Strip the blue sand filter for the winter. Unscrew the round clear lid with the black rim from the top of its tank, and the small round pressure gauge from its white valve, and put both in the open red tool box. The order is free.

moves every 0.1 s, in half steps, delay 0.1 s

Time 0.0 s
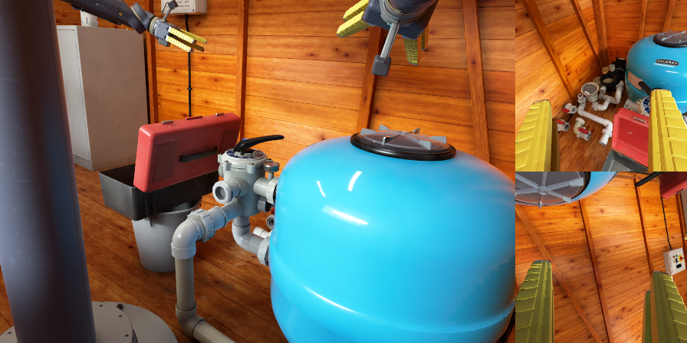C519 R556492424513531594407470523110e487460308 L447498578593535490488503401110e328447535

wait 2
R501504503498498496500
R502510508494498494500
R501518514492496490500e503508518
R502524520488494485500e502512527
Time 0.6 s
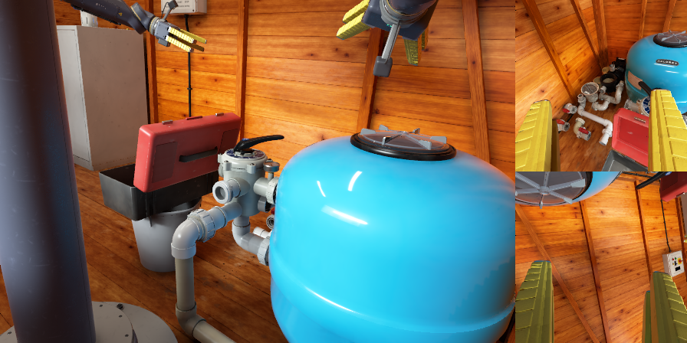C519 R556493424513533594406473523110e488460309 L447498578593535490488503401110e328447535

R504530524484492481500e503512533
R508534526480490479500e507510537
R509540527478490475500e509510543
R512544531473490472500e508512547
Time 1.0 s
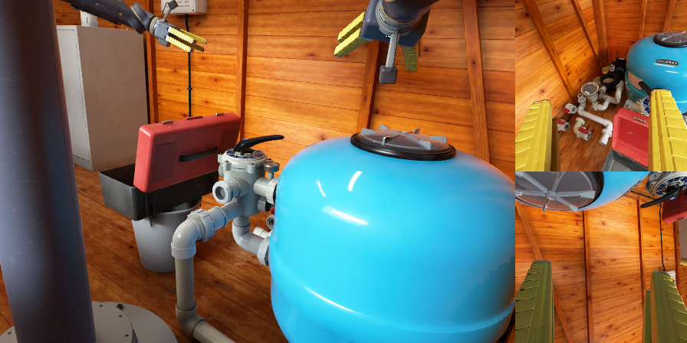C519 R557500430513543589402491518110e489463319 L447498578593535490488503401110e328447535

R515546533471488471500e507512554
R519546530469488469500e509510557
R522548530466488467500e508510559
R524544529464490466500e506508563
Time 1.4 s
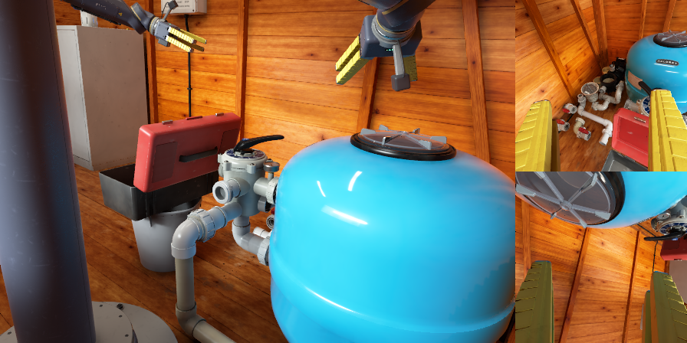C519 R561510437516558580402517508110e490466331 L447498578593535490488503401110e328447535

R527540528463490468500e505508564
R528534524463490468500e503506563
R530528521463490468500e502504562
R531522519462492470500e502502562
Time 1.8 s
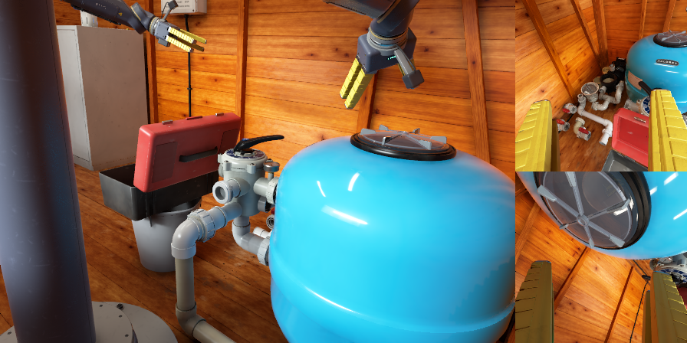C519 R567519443526572564409541491110e491467345 L447498578593535490488503401110e328447535

R532516517464494471500e500502561
R529510513467494473500e498500557
R526504511471496475500e496500552
R523498512473496479500e498498546
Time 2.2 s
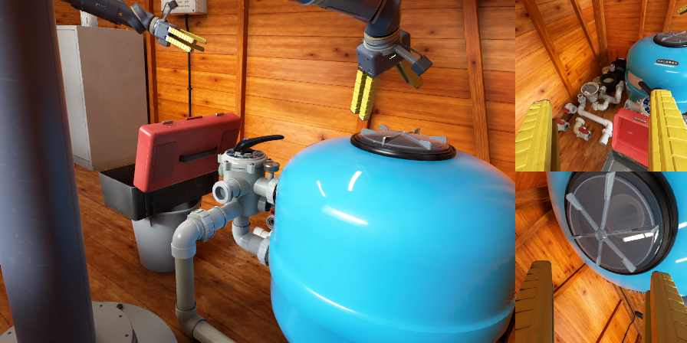C519 R573522446539580546420555474110e491467358 L447498578593535490488503401110e328447535

R520496510477496481500e498498541
R516494508480498483500e498498534
R513496506484500488500e498498527
R509496505489500491500e499498521
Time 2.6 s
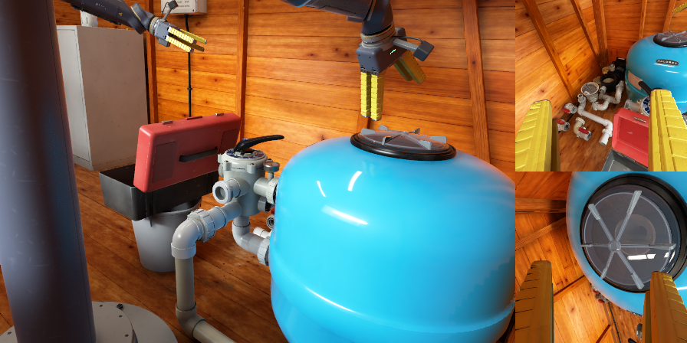C519 R578521448549580534429560462110e491466365 L447498578593535490488503401110e328447535

R505498503494500494500e498500511
Re499500506
hold
hold
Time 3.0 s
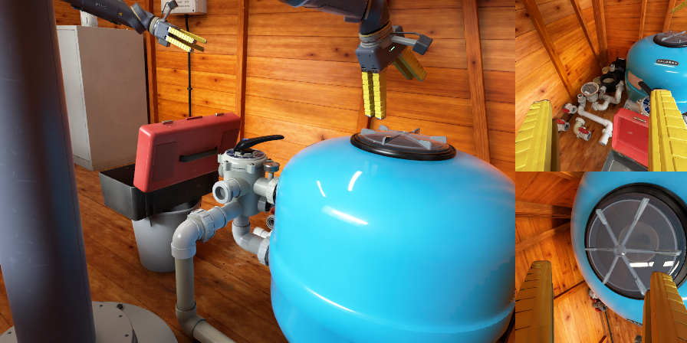C519 R579521449552580531431560460110e491466367 L447498578593535490488503401110e328447535

R496524491
R494546482
R497552486
R500540496
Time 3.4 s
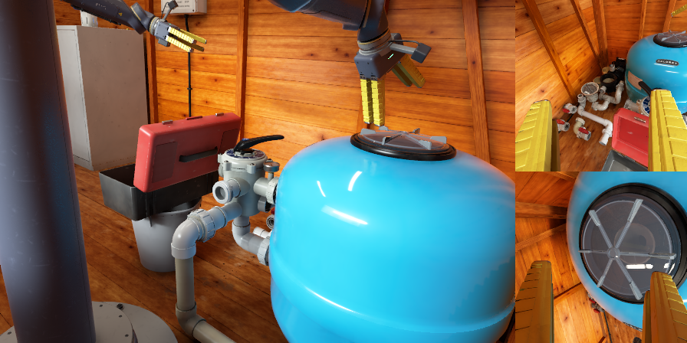C519 R578527447552580531431560460110e489467366 L447498578593535490488503401110e328447535

R502526497498502499500
R505512489
R509504482500500500500
R513500475501500498500
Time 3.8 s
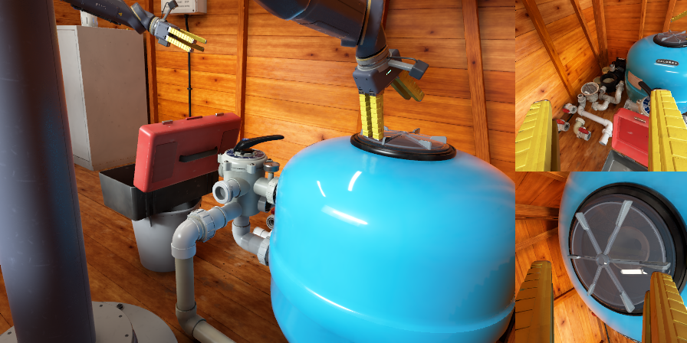C519 R578532446553580530431560460110e489468367 L447498578593535490488503401110e328447535

R518498474
R528498466498498496500
R539498460497496493500e522484476
R549498459 L500500500
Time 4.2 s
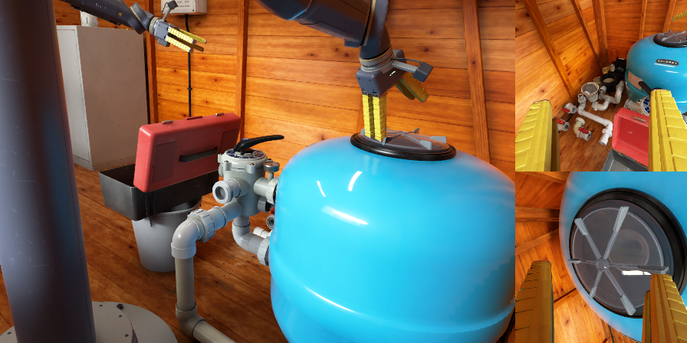C519 R581532443553579532430561464110e490467364 L447498578593535490488503401110e328447535

R557498465495494492500
R561496474496494491500 L500500500
R559494480498494487500
R556492485504496486500 L500500500
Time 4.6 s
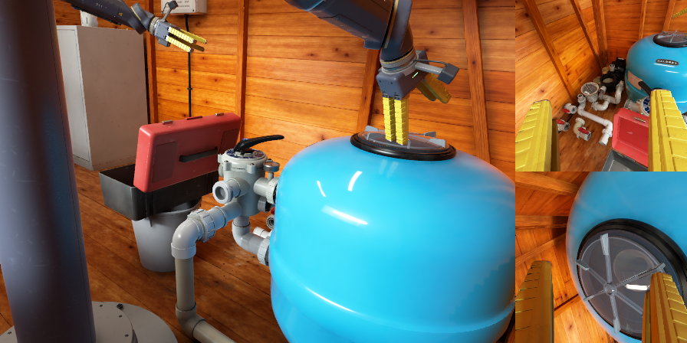C519 R592531437556577532433564463110e496462365 L447498578593535490488503401110e328447535

R559492484506498487500
R561492486507498485500
R557488488509498482500
R548486490510500480500
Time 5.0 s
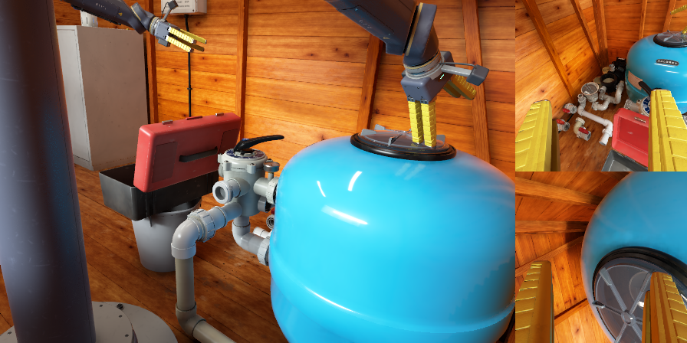C519 R604529434563569537440572466110e501455369 L447498578593535490489503401110e328447535

R534490495508500484500 L500500500
R516490501505500489500
R503474507
R493456515
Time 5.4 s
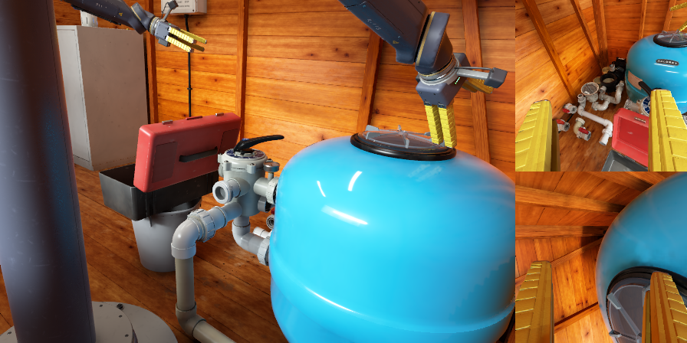C519 R610527434569561540447579470110e502455370 L447498578593535490488503401110e328447535

R472468542498500503500e484520488
R454488568497500505500
R443500585497500505500
R442504586496500507500
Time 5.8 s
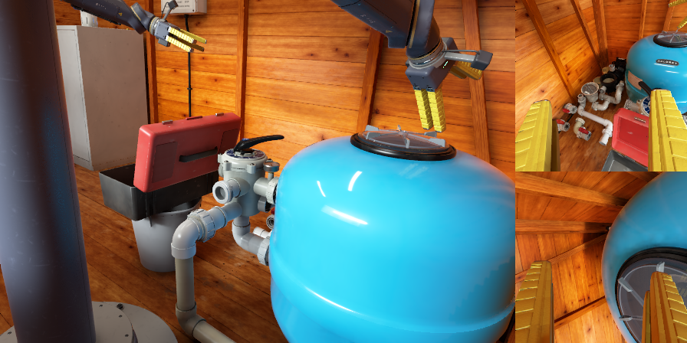C519 R603521445567563539446578468110e497459373 L447498578593535490488503401110e328447535

R443506585496500507500
R443504585496500507500e476500558
R441506584496500507500e479494560
R446512580496500507500
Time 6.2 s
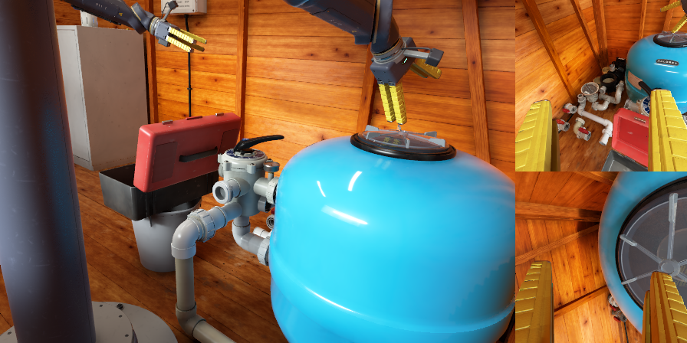C519 R590522463564567537442574466110e491459386 L447498578593535490488503401110e328447535

R466530552
R485544521
R485536502498500503500
R476516497497500505500
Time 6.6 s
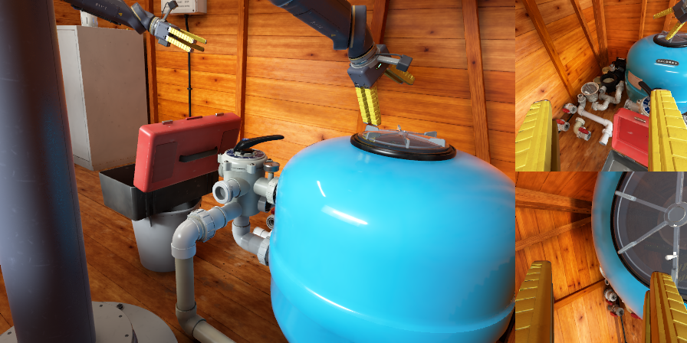C519 R584528473562570536440572465109e489457395 L447498578593535490488503401110e328447535

R472510485498500508500
R471508471495500511500
R474508454495500511500
R481508444495500511500e490534440
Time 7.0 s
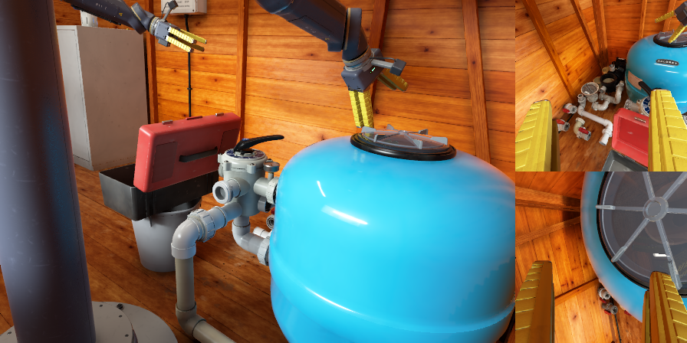C519 R578530469558574533436567462109e486464388 L447498578593535490488503401110e328447535

R489508434496502510500e496528439
R496506430496500507500 L500500500
R503504427496500507500
R512502430
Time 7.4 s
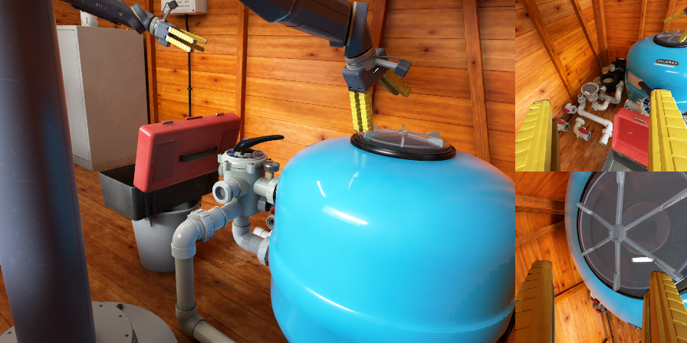C519 R576531457554578531432562461109e485468378 L447498578593535490488503401110e328447535

R523500436
R532498440499500497500
R542496451500500496500e524488465
R552496462500500496500
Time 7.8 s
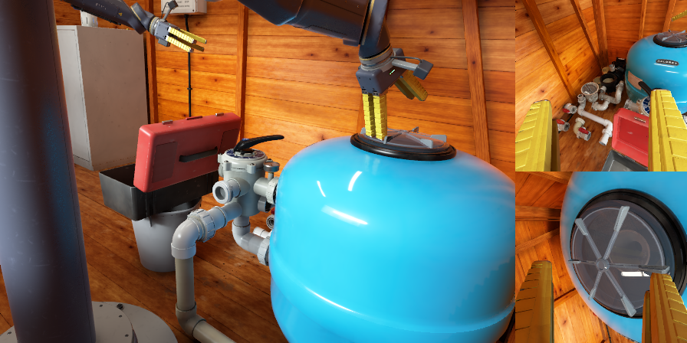C519 R582531442553579531432562461110e487469366 L447498578593535490488503401110e328447535

R561494474503500495500
R564492483505498491500
R570490485506498487500
R577490482508500484500
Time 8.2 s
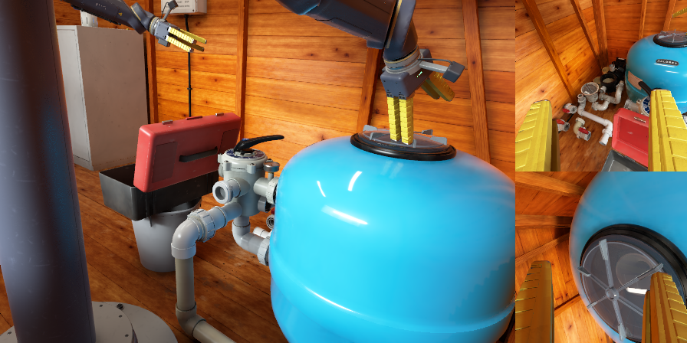C519 R594530437557575534435566463110e495462367 L447498578593535490488503401110e328447535

R573488484511500479500
R564486488511500474500
R543486496510500480500
R523490498505500489500
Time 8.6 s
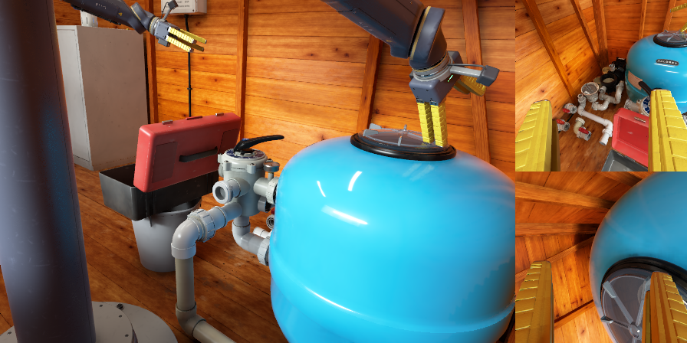C519 R609527434567563539445578469110e501455372 L447498578593535490488503401110e328447535

R508496498
hold
hold
R499478506
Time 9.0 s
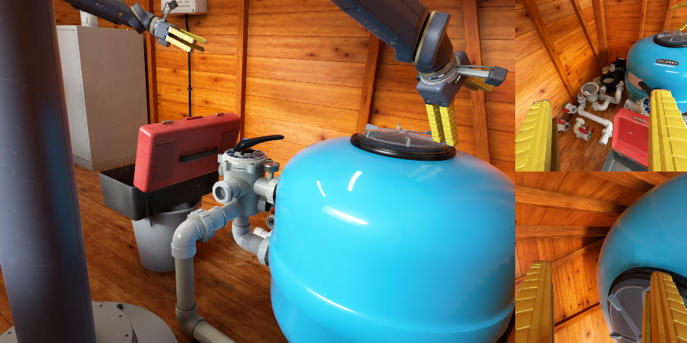C519 R610527433569561540448580470110e501455372 L447498578593535490488503401110e328447535

R493456515
R475464541499500502500
R455488569497500505500e477516526
R445500586498500508500
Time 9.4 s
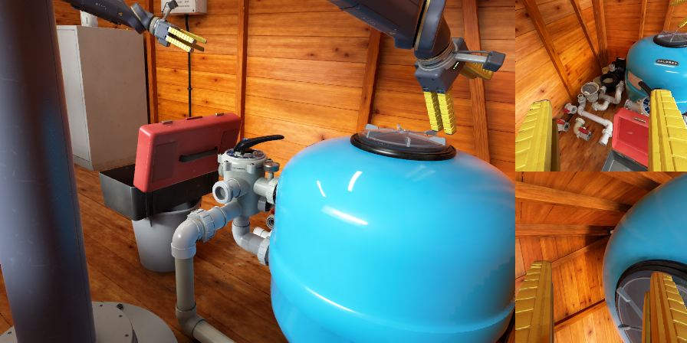C519 R607520440568562539447579469110e497459372 L447498578593535490488503401110e328447535

R445504586496500507500
R445506586496500507500
R447504587496500507500
R446508584496500507500
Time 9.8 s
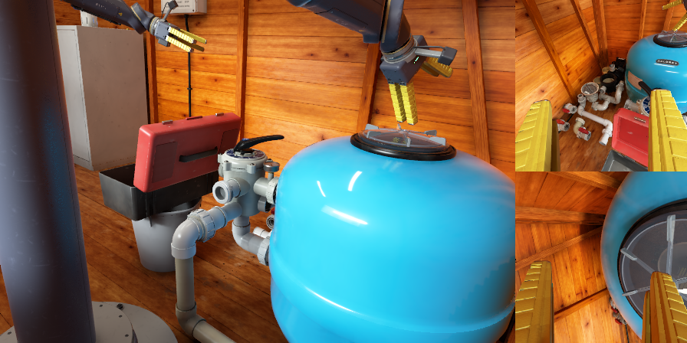C519 R595521459565566538443575467110e491460385 L447498578593535490488503401110e328447535

R449512579497500505500
R466530552498500503500
R485544521
R485534505498500503500
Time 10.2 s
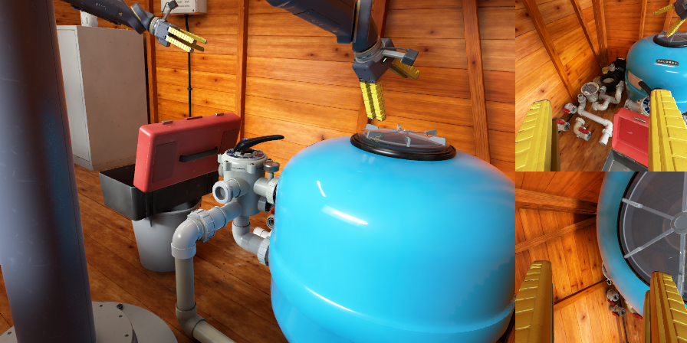C519 R586526472563569536440572465110e488456397 L447498578593535490488503401110e328447535

R477512500e491516488
R468504492498500508500
R464508478495500511500
R470508461495500511500
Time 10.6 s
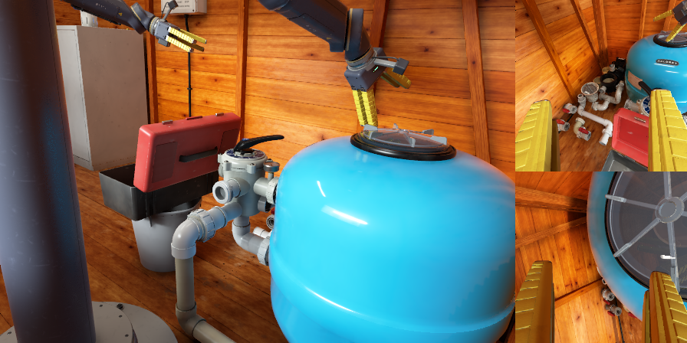C519 R581529472560572535438569464109e485462393 L447498578593535490488503401110e328447535

R477508446494500510500
R486508435494500510500
R493508432495500509500
R501506430496500507500
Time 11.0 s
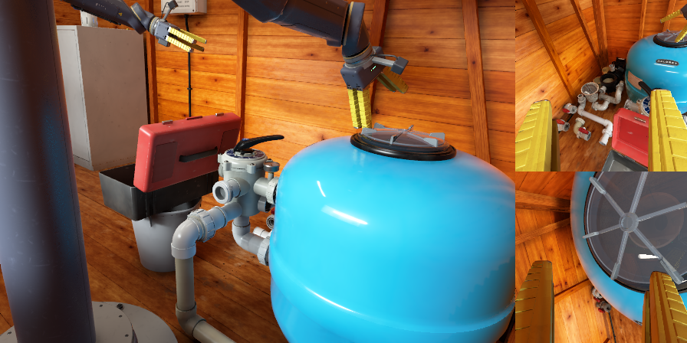C519 R576530460554578532433563461109e482469382 L447498578593535490488503401110e328447535

R508502430e501516444
R518500433e507510446
R527500437e513502456
R539498449501500498500e520494468
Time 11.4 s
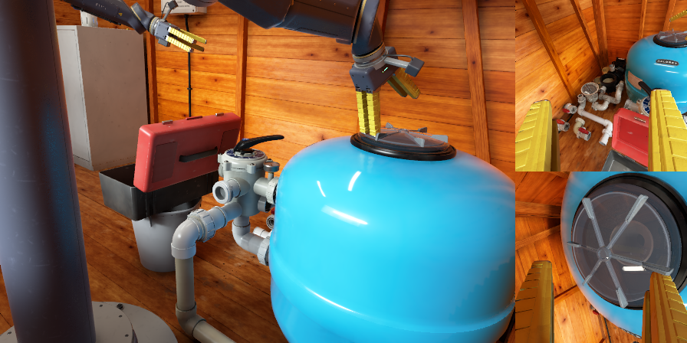C519 R579530446553579531431561460109e482472371 L447498578593535490488503401110e328447535

R548496457500500496500e526486476
R557494469501500494500e534476490
R562494479501500494500e541468502
R569490484505500489500
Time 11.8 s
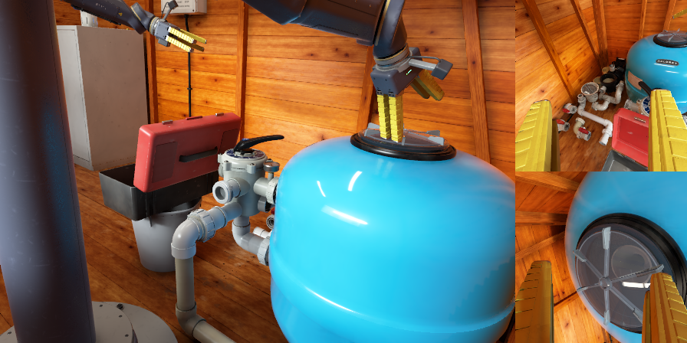C519 R589530438555577532433564462110e489467369 L447498578593535490488503401110e328447535

R573488484509500485500
R573488484512500481500
R569486486512498477500
R557482500513498471500
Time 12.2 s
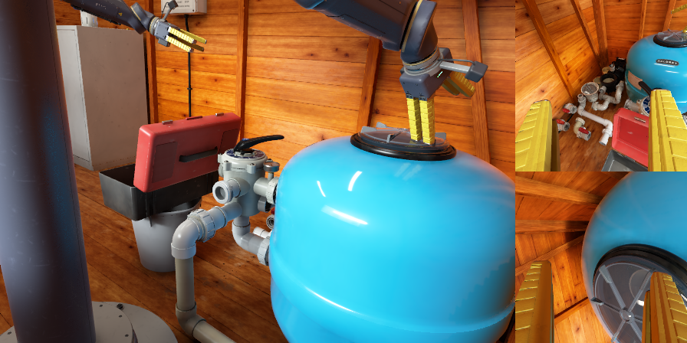C519 R604528434563568537440573466110e498459371 L447498578593535490488503401110e328447535

R544482513515500467500
R524488515512500477500
R510492511508500486500
hold
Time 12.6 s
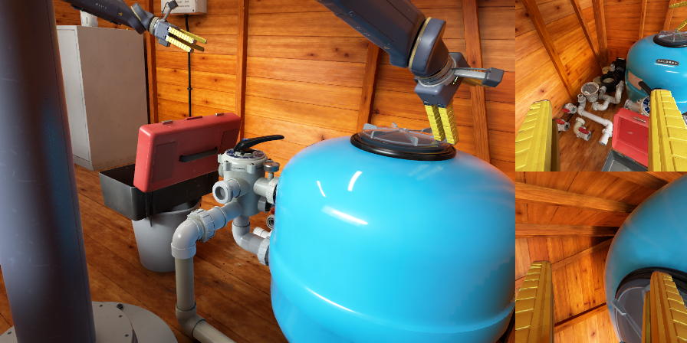C519 R612525436573553542454585473110e500455375 L447498578593535490488503401110e328447535

hold
hold
hold
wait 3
R501500503
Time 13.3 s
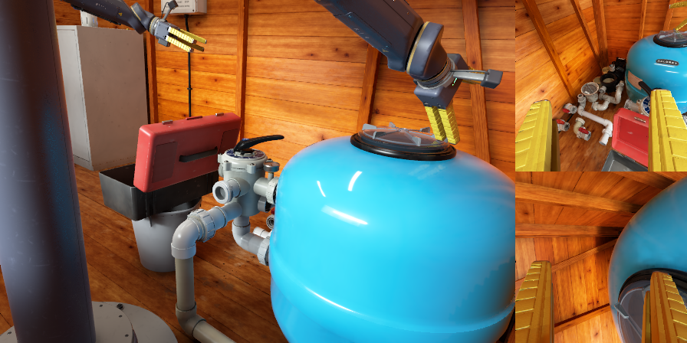C519 R612525437575550543456586475110e500455375 L447498578593535490488503401110e328447535

hold
hold
hold
R497482501500500500480
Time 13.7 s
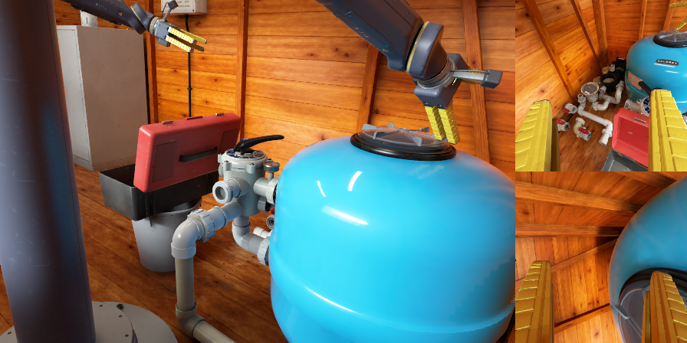C519 R612525437575550543456586475110e500454376 L447498578593535490488503401110e328447535

R493466500497498501460
R473470495483486497500
R448486494469470493460e476540422
R430500495463462491500e485528413
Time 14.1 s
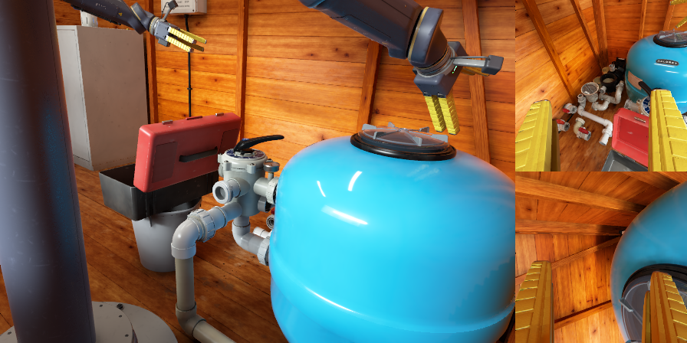C519 R609519437573552544458585468110e495461370 L447498578593535490488503401110e328447535

R424510498459458494460e493516420
R424514498458456493460e500506432
R427514497458456493460
R428514495458456495471
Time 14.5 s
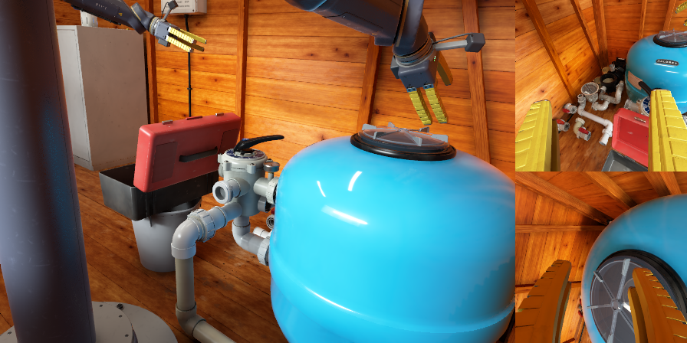C519 R592520436562563546481569430062e492466350 L447498578593535490488503401110e328447535

R427514497458456495474
R428514495458458493500
R429514496458458493488
R432518496457458494500
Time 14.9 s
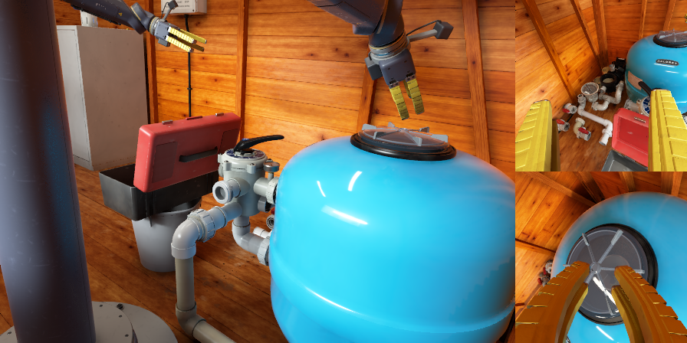C519 R576523435552574542510543410029e493465342 L447498578593535490488503401110e328447535

R438526494457458494493e518482490
R454538495457458494500
R473548498461462495500
R489544498469470497500
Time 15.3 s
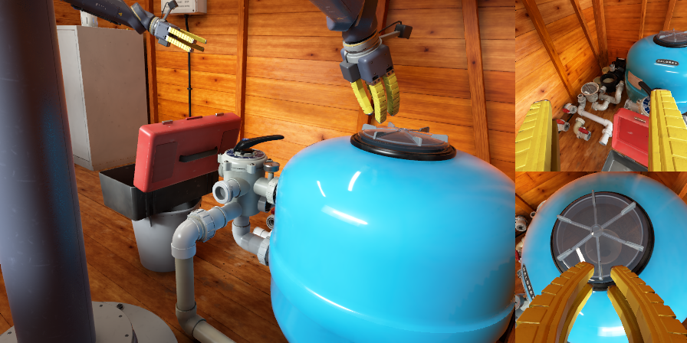C519 R564529434545583531540512409019e496462342 L447498578593535490488503401110e328447535

R496534500479480499500
R501516498489490498500
hold
hold
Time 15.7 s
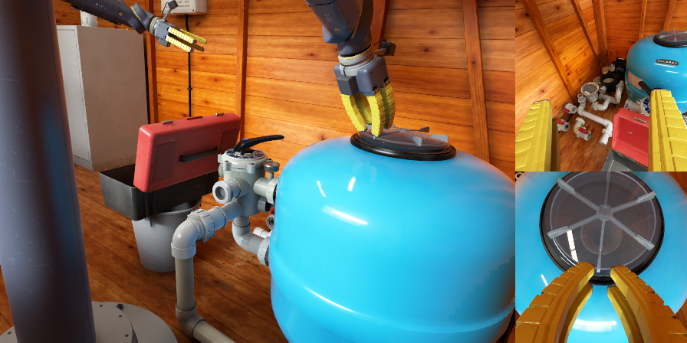C519 R563535434543586526552500414019e498461345 L447498578593535490488503401110e328447535

hold
L501500498
L506502494497498498500
L518504485492496498500
L531504477486496496500e513510501
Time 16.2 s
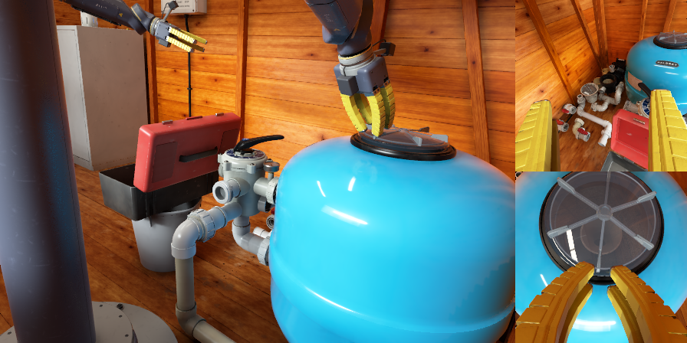C519 R563535434543586526552500414019e498461345 L449498576594534491490500401110e329448534

L544506466480494495500e518514502
L555510456474490493500e523520498
L564510446468488492500e528526496
L572510436462488493500e533528497
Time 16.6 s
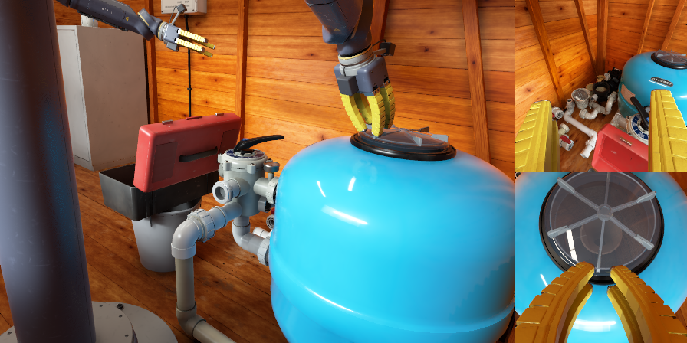C519 R563535434543586526551500414019e498461345 L461500567596527491496481402110e334452534

L577512425457488494500e538532495
L581512414452488494500e544534494
L585514404448488496500e548534494
L583514399445488501500
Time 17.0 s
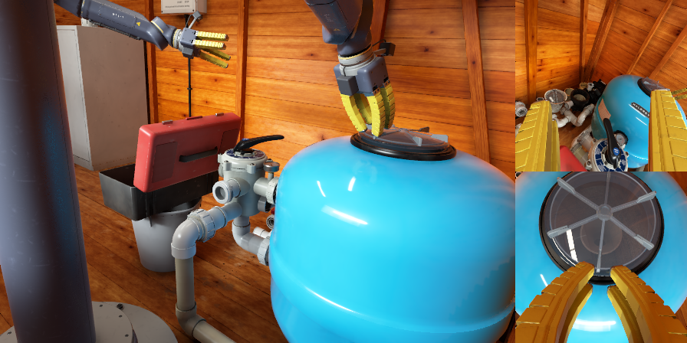C519 R563535434543586526551500414019e498461345 L479503549598520492503447415110e343460533

L580516389442490507500
L576516380443492509500
L568518375443494512500
L559518370443496516500
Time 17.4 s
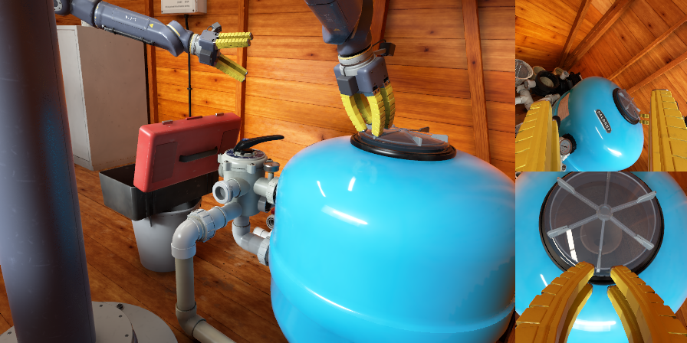C519 R563535434543586526551500414019e498461345 L496507523597522489513417446110e356467531

L549518368445498520500
L537518368450500523500
L526518370455502527500
L514516377460504527500
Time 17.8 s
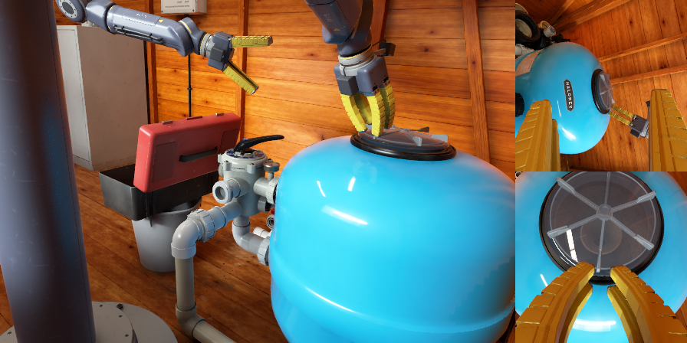C519 R563535434543586526551500414019e498461345 L505511494593532480529406482110e370471531

L505516385464504527500
L496514399473504525500
L491512412478506524500
L488512427482506522500e538498507
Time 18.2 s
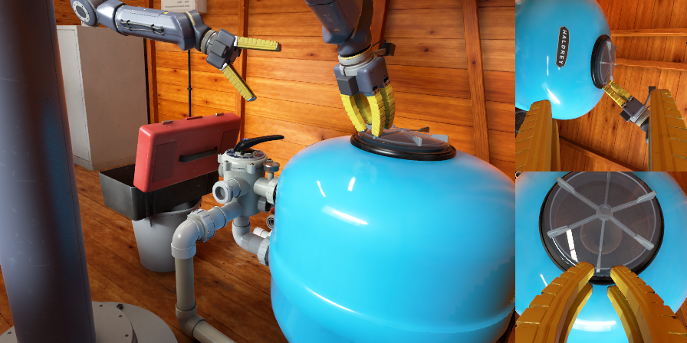C519 R563535434543586526551500414019e498461345 L504514471585544470546411502110e380473529

L489508442485504517500e534496507
L491506457490504513500
L492504474495502509500
L497502489
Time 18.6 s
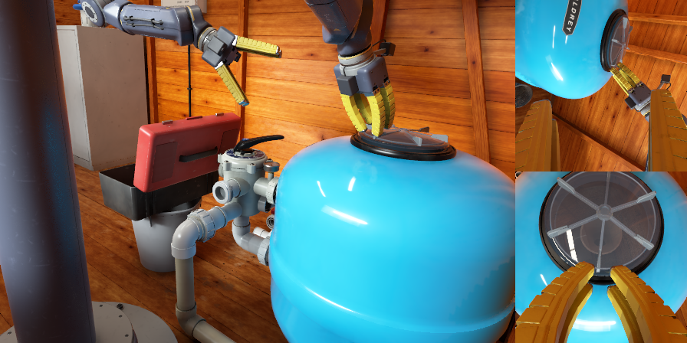C519 R563535434543586526551500414019e498461345 L502515461580549465555417508110e385473530

hold
hold
R500504500
R501518503500502500500
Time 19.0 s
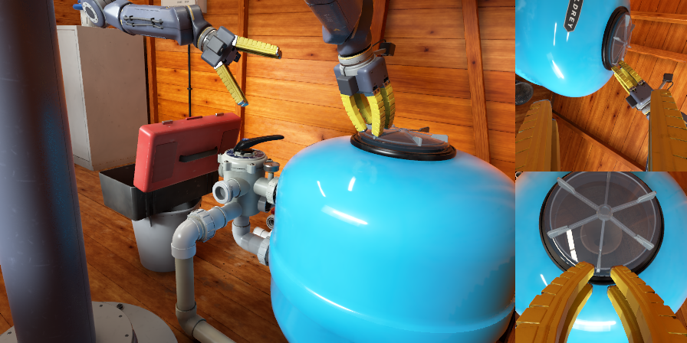C519 R563535434543586526551500414019e498461345 L502515460579549464555417508110e385473530

R503530507
R503530507500502500500
R505524503
R509516505
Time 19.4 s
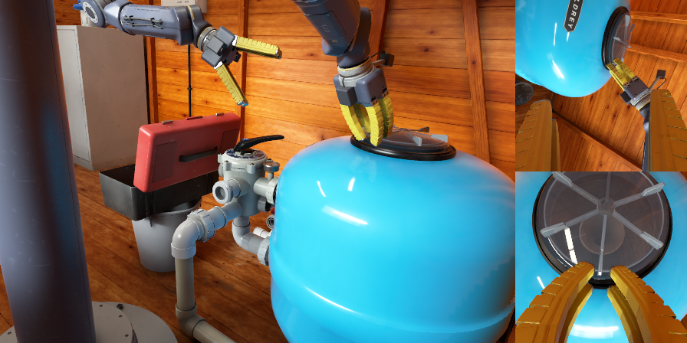C519 R564541434543587525550500414019e497462349 L502515460579549464555417508110e385473530

R512508507
R511504505
hold
hold
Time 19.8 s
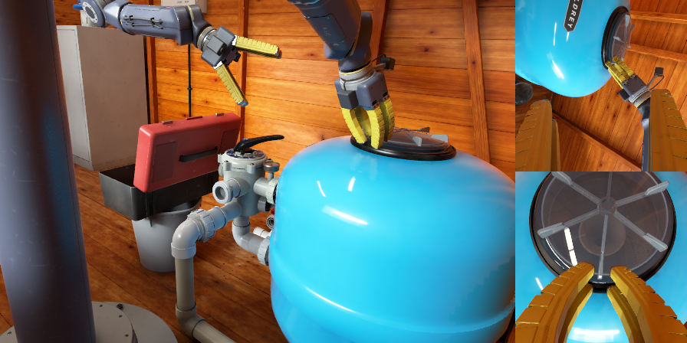C519 R565542435543587525550500414019e497462351 L502515460579549464555417508110e385473530

R508504502
R508504502501500498490
R508504502501500498490 L500500500
R508504502501500498490
hold
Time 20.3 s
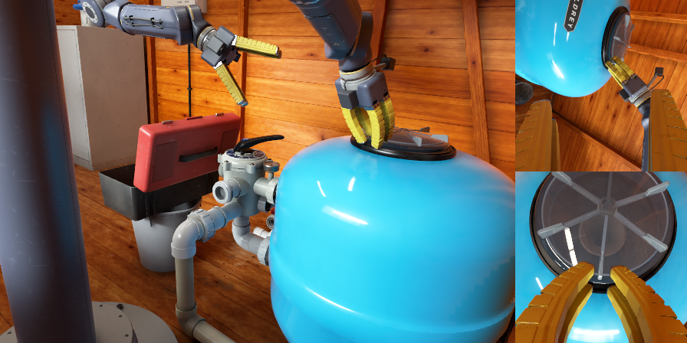C519 R565542435543587525551500414018e497462351 L502515460579549464555417508110e385473530

R508504502501502498491
R503504502501500498494
R502504501501500498494
R502504501500500500495
